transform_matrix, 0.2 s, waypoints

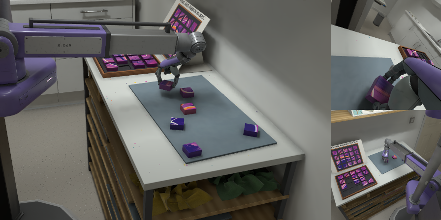R 515 432 64, 0 0 -100, -99 15 0, 45, tips 15 16 122, 24 76 123, 6 76 123, -8 28 65, -17 31 57. Base. Camera 893 -1068 827, -21 84 -50, 96 27 5
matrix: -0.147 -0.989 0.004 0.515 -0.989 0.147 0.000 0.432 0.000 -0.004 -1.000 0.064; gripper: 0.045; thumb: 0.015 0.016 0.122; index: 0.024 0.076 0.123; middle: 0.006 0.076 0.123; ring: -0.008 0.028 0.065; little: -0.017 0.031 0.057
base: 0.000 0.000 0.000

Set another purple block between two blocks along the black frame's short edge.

matrix: -0.156 -0.988 -0.001 0.514 -0.988 0.156 -0.002 0.432 0.002 0.001 -1.000 0.073; gripper: 0.031; thumb: 0.017 0.039 0.117; index: 0.023 0.065 0.121; middle: 0.006 0.064 0.120; ring: -0.008 0.028 0.063; little: -0.016 0.031 0.057
base: 0.000 -0.001 0.000
